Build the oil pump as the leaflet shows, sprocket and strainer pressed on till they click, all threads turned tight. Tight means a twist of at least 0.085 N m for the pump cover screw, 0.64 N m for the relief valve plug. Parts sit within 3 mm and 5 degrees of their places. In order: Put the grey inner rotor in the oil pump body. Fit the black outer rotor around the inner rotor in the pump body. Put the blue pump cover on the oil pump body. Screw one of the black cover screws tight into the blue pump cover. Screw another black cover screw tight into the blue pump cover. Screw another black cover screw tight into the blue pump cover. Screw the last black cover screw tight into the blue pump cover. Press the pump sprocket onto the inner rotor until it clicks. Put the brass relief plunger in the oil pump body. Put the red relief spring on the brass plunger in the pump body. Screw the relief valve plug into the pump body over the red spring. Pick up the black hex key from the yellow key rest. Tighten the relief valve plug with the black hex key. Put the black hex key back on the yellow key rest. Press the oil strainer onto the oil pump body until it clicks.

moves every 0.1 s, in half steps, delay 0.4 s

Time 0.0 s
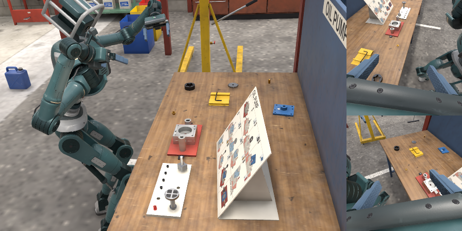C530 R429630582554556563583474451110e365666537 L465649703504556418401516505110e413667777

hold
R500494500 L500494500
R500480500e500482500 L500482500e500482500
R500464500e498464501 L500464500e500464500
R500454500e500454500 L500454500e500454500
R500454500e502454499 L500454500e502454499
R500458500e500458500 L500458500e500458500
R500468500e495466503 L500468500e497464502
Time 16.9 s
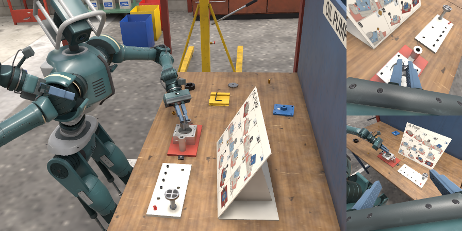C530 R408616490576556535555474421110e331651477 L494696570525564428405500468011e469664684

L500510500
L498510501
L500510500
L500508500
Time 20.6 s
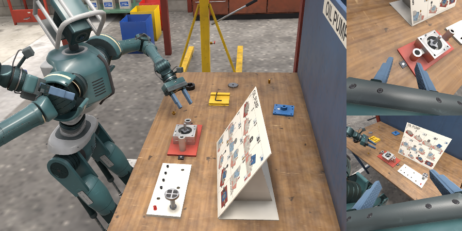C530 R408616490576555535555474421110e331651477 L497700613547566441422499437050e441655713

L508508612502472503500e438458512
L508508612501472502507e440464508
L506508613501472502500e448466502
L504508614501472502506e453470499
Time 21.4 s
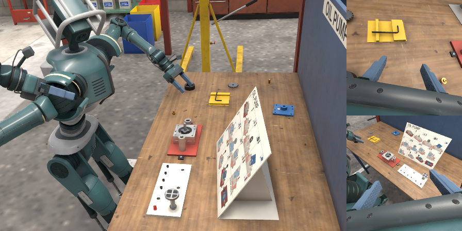C530 R408616490576556535555474421110e331651478 L500703663565569467455499411077e410635723

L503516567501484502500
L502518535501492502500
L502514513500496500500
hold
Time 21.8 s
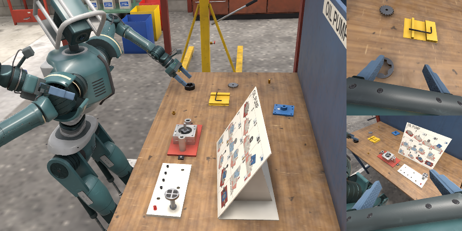C530 R408616490576556535555474421110e331651477 L501705688569570481475499403088e403630722

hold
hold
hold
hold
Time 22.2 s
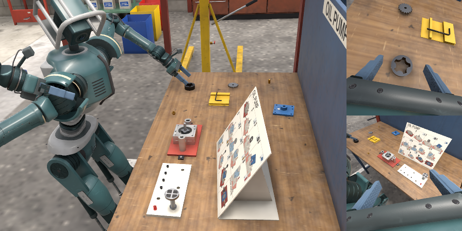C530 R409616490576556535555474421110e331651477 L502708698569571487483499402092e403630722

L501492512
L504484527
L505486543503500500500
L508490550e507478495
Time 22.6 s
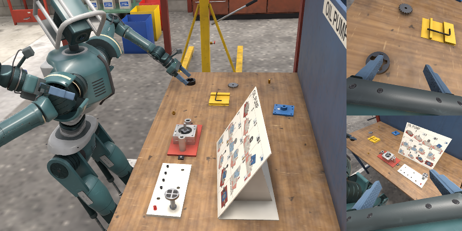C530 R408616490576556535555474421110e331651477 L502708698570571487483499402092e402630722

L506502537e504498499
L504512519e504510502
L501512509e500510503
hold
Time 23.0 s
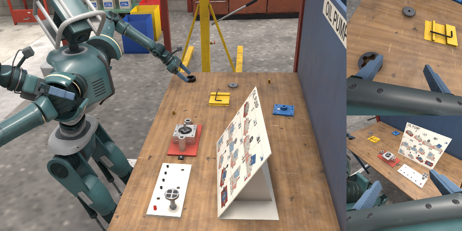C530 R408616490576555535555474421110e331651477 L502706703569571488483500402092e403626722

hold
hold
L501494516
L504488534
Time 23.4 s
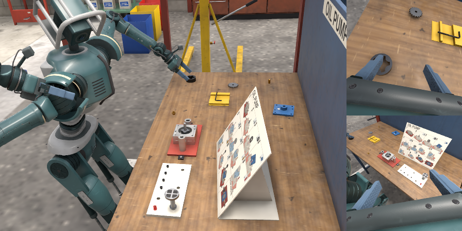C530 R408616490576556535555474421110e331651477 L503707709569571488483500402092e404626722

L505488553
L507494559
L507506544
L503514525
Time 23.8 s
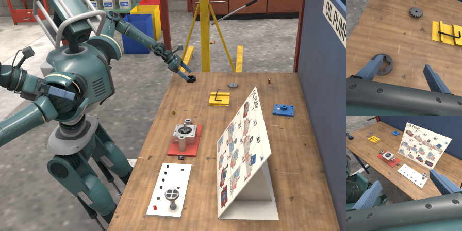C530 R408616490576556535555474421110e331651477 L504707710569571488483500402092e403626722

L501512512
hold
hold
hold
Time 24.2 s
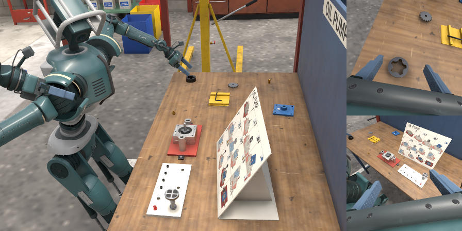C530 R408616490576556535555474421110e331651477 L505706721569571488483500402092e401631723

L503508500500500500494
L507518500500500500488
L509524499
L509526499
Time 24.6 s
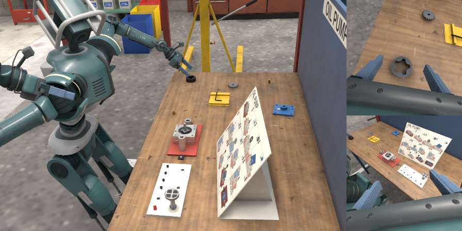C530 R408616490576556535555474421110e331651477 L505707722569571488483500401092e401632723

L506526501
L501524502
L500514500
hold
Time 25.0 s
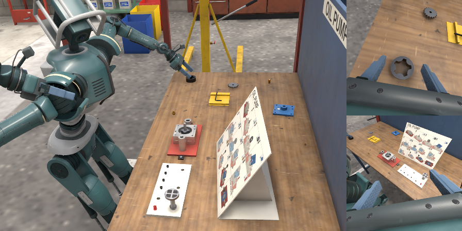C530 R408616490576556535555474421110e331651477 L506712722569571488483500402080e404634723

L500500500
hold
L500500500500500500460
L500500500500500500460
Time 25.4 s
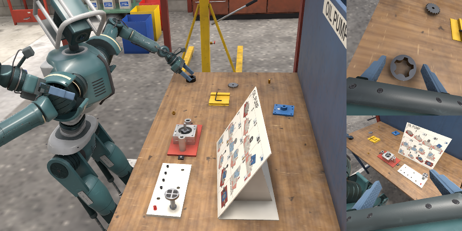C530 R408616490576556535555474421110e331651477 L507716722569571488483500402080e406636723

L500500500500500500460
L500500500500500500460
L500500500500500500460
L500500500500500500490
L500500500500500500490
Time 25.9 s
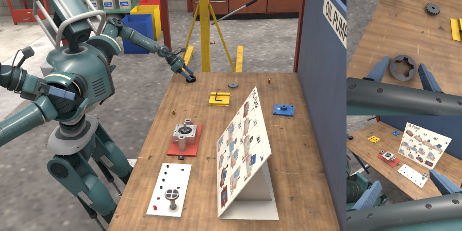C530 R408616490576556535555474421110e331651477 L507716722569571488483500402063e406636723

L500500500500500500490
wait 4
L499484488499502498500
L498468472499506498500
L496466442500510500500
L494472414500514500500
L492476398500516500500e505476497
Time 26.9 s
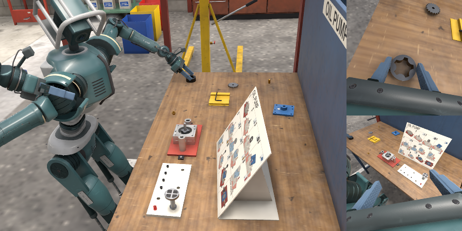C530 R408616490576556535555474421110e331651477 L507716722569571488483500402057e406636723

L492478391500518500500e508482497
L492480391499516498500e515490497
L492482388499516498500e514504500
L491480389500518500500
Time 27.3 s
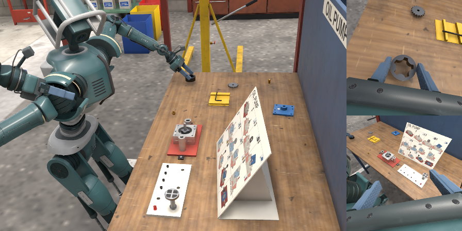C530 R408616490576556534555474421110e331651477 L506709710569571483476500403057e405631723

L492480388500518500500
L493482393500518500500
L491480389497518500500
L491480389497518500500
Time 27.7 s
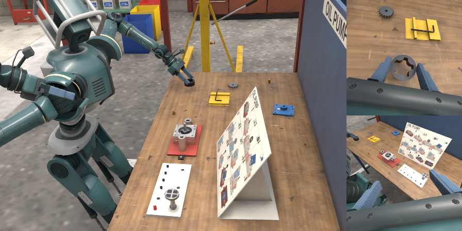C530 R408616490576556535555474421110e331651477 L504705686566571474464500407057e407629722

L490482392500518500500
L490482392500518500500
L490480392499518498500
L490480392499518498500
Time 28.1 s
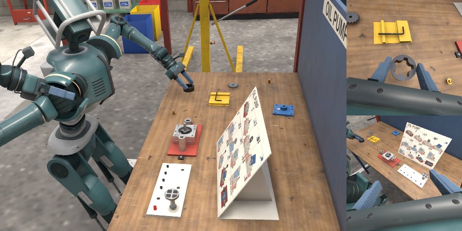C530 R409616490576556535555474421110e331651477 L502701661562571465451500413057e413635723

L490482392500518500500
L490482392500518500500e587550454
L490480392500518500500
L490480392500518500500
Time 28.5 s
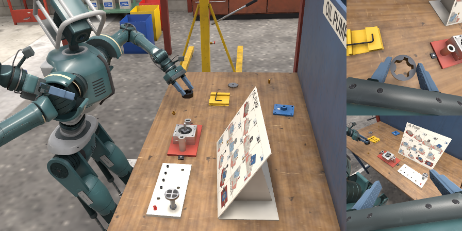C530 R408616490576556535555474421110e331651477 L500697637556571457440500420057e426645720

L491482394499516498500
L490480392499516498500
L489482393498518501500e572522415
L490488392498518501500e567512411
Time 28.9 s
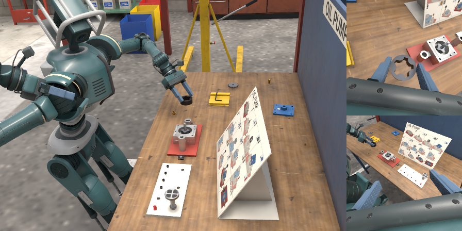C530 R408616490576556534555474421110e331651477 L498693613550571450429500429057e445657711

L491500396500518500500
L492528423500512500500
L494554450499508498500
L497558478
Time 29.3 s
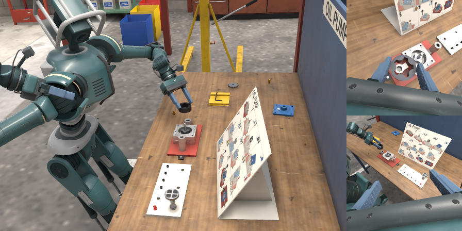C530 R408616490576556534555474421110e331651477 L496689589543571444421500439057e462665693

L499546496
L500524503
hold
hold
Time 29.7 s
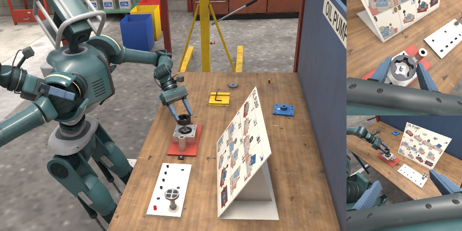C530 R408616490576556535555474421110e331651477 L494695571537571440415500447057e470670678

hold
L500500500
L503502500500500503500
L504506499
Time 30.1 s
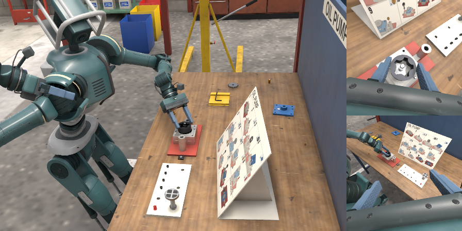C530 R408616490576556535555474421110e331651477 L494702570537571440415500448057e468673678

L504506499
L500506500
hold
L500502500
L500504500
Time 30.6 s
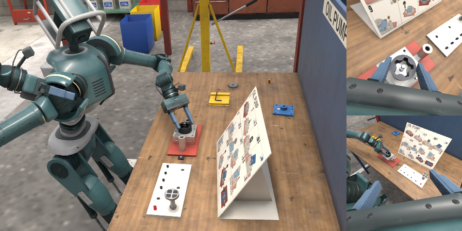C530 R408616490576556535555474421110e331651477 L495703570536571440415499448057e468673678

L500506500
L500506500
L500508500
L498510501
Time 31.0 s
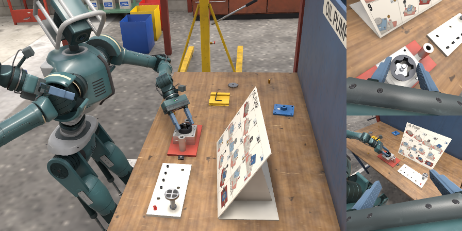C530 R408616490576556535555474421110e331651477 L495704570536571440415499448057e468674678

L498508501
L500504500
hold
hold
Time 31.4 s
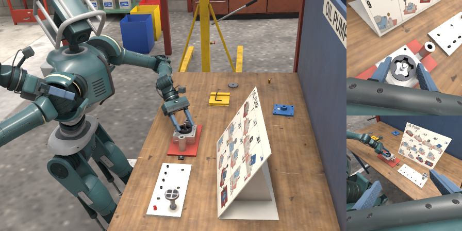C530 R408616490576556535555474421110e331651477 L495706570536571440415499448057e468675678

L500500500501500502512
hold
L500500500500500500500
hold
hold
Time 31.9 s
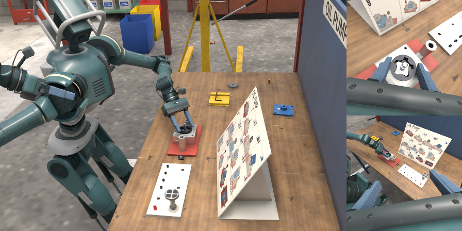C530 R408616490576556535555474421110e331651477 L495707570536571440415499448057e467676678

hold
L498478504
L499454508500498500500e510472508
L517440520500494500497
L537442532500488500500
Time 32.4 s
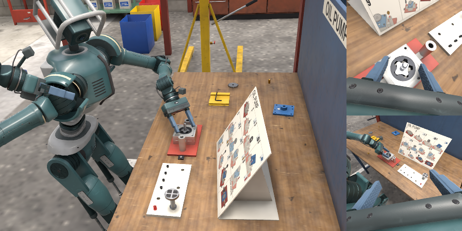C530 R408616490576556535555474421110e331651477 L495707570536571440415499448069e467675678

L565468545500482500500
L588500553500476500495
L598516553500474500500
L598522553502474499496
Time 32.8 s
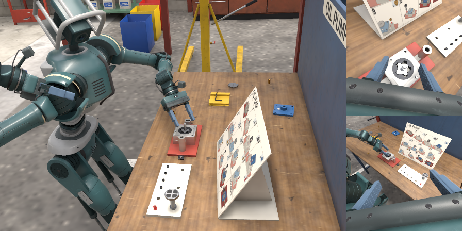C530 R408616490576555535555474421110e331651477 L496698573538571441416499446066e469670679

L598524553500474497500
L598524553499474498497
L596524553500474500500e504498495
L596524553502472499497e508496490
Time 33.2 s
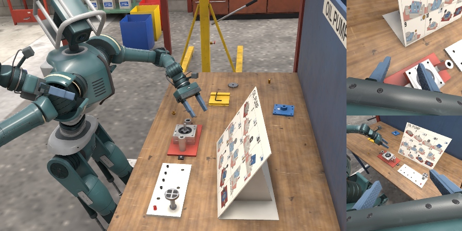C530 R408616490576556535555474421110e331651477 L514696583547571448426499433061e468668683

L589522550502474499500
L581520546500478500500
L563514534499482498500
L540510523500488497500
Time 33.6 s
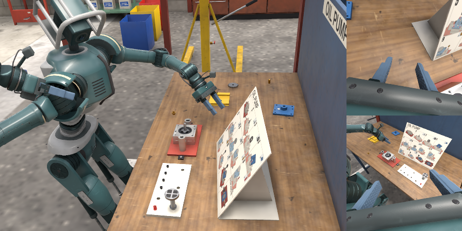C530 R408616490576556535555474421110e331651477 L535701595556571458441499419054e468668683

L520506511502494499500
L507500503500498500500
hold
hold
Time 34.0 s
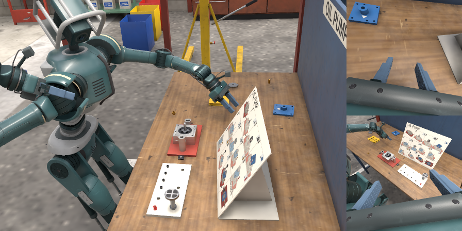C530 R408616490576556535555474421110e331651477 L553705605563571468455500410051e470668679

B501501500
B509503500
B522506500
B537511500
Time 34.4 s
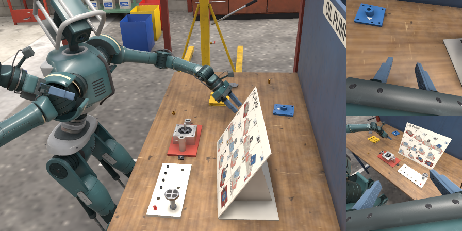C530 R408616490576556535555474421110e331651477 L556706606564571470458500409051e470669678

B547514500
B551515500
B548514500
B540512500
